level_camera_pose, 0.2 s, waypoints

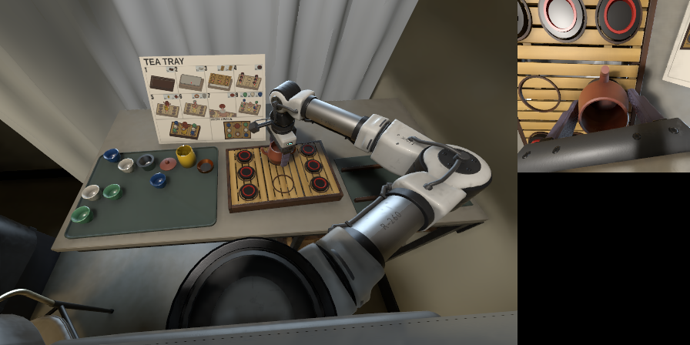R 68 546 466, -1 100 1, -37 -1 93, 80. Base. Camera 605, 0 82 58, 100 0 0
R517636366499600501463499593080 B500500500

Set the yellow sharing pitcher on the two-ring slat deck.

R517634366500600500462500592080 B500501500
